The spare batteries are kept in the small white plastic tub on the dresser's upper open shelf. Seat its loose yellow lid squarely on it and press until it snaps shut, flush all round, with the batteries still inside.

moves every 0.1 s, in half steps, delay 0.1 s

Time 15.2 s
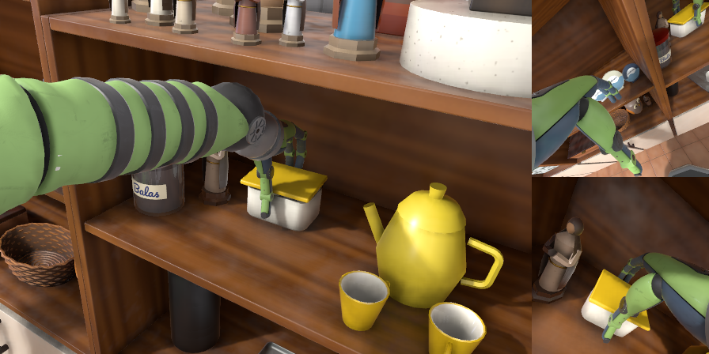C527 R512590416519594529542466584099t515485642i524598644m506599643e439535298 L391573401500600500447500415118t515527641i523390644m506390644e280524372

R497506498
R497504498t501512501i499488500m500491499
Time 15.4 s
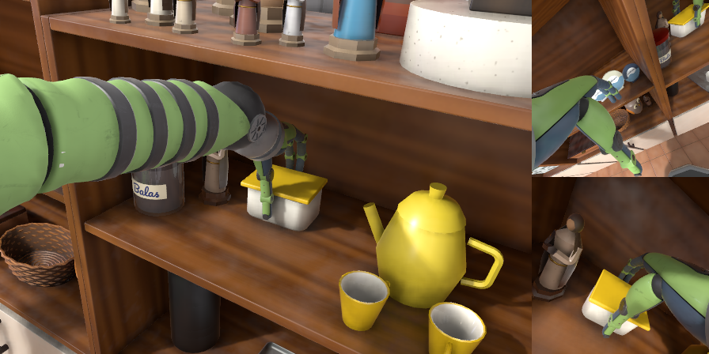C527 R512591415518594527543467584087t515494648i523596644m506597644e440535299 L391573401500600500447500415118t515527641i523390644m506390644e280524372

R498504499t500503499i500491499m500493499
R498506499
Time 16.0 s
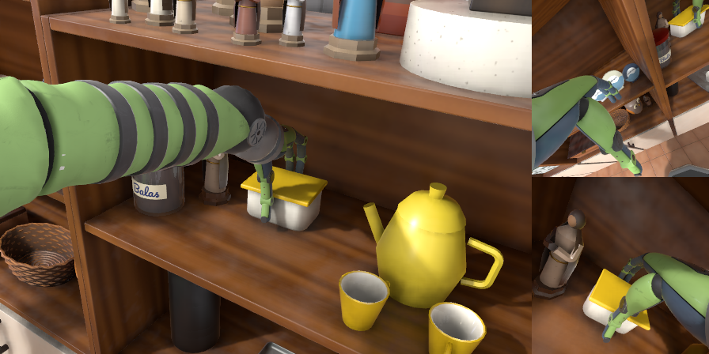C527 R512592415518594527543467584098t515487643i523599643m507599643e440536299 L391573401500600500447500415118t515527641i523390644m506390644e280524372

Rt501512501i499488501m499491500
Rt500503499i499491500m500493500
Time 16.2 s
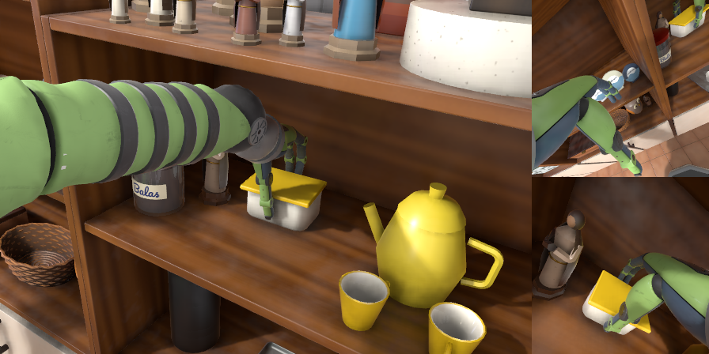C527 R512592415518594527543467584081t516498647i523594644m506595643e440536299 L391573401500600500447500415118t515527641i523390644m506390644e281524372

R497498498
Rt500507499i500493500m500496499
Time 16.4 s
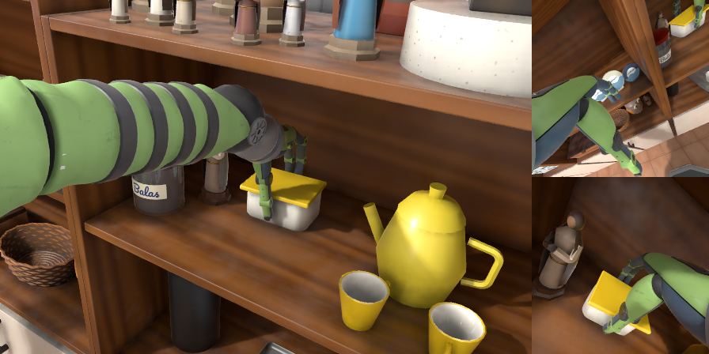C527 R512591415518594528543467584091t515489646i523594644m506595644e440536299 L391573401500600500447500415118t515527641i523390644m506390644e280524372

Rt501517503i500492500m500495499
R498496499
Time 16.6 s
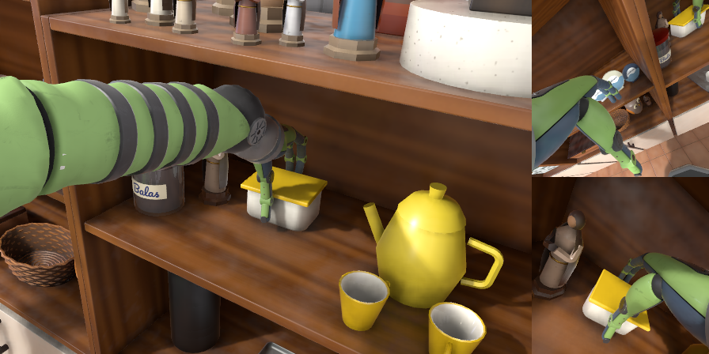C527 R512592415518594527543467584098t515485642i523598644m506598643e440536299 L391573401500600500447500415118t515527641i523390644m506390644e280524372

R498492499
R497490498t500512501i499488500m500491500
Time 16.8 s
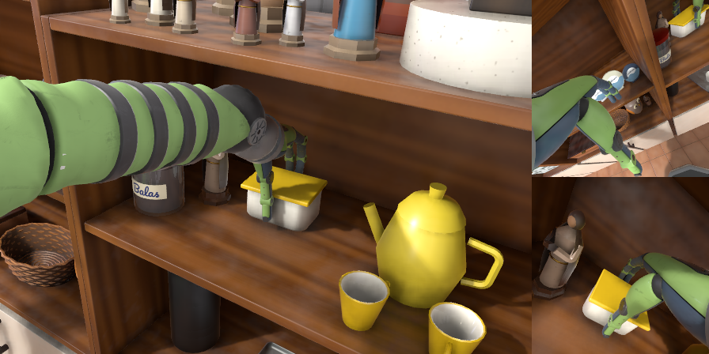C527 R512591415518594527543467584087t515494648i523596644m506597643e440536299 L391573401500600500447500415118t515527641i523390644m506390644e280524372

R496488500t500504499m500493500
R499490502500502500500t500502499
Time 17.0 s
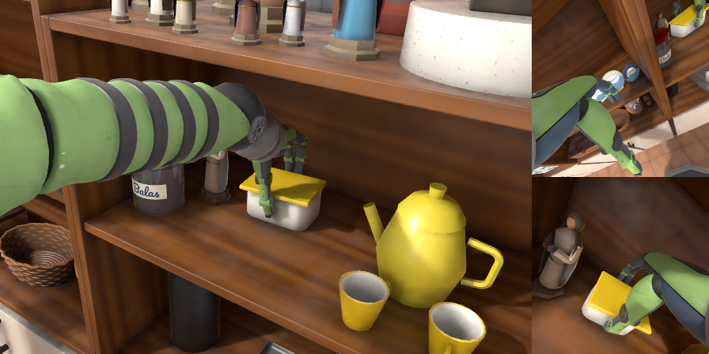C527 R512591415518594527543467584081t515497647i523592644m506593643e440535299 L391573401500600500447500415118t515527641i523390644m506390644e280524372

R502494505503504499500t501508499i500494500m500496499
R501498510503506499500t501517503i500492500m500494499
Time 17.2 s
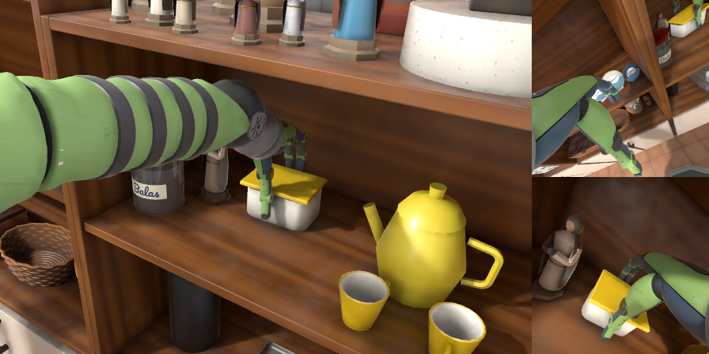C527 R512590416518594527543467584098t515485643i523597644m506597644e439535299 L391573401500600500447500415118t515527641i523390644m506390644e280524372

R501498510504508498500
R500498509501506498500
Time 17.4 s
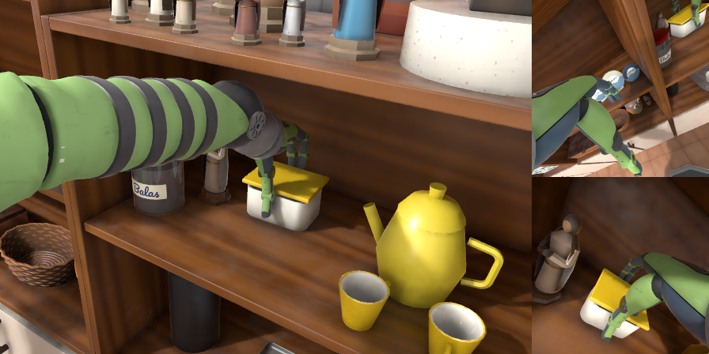C527 R512590417519594528545466583098t515487643i523599643m507599643e439535300 L391573401500600500447500415118t515527641i523390644m506390644e280524372

R501502503498502499500t500512501i499488500m499491499
R500504500t500504499m500494499
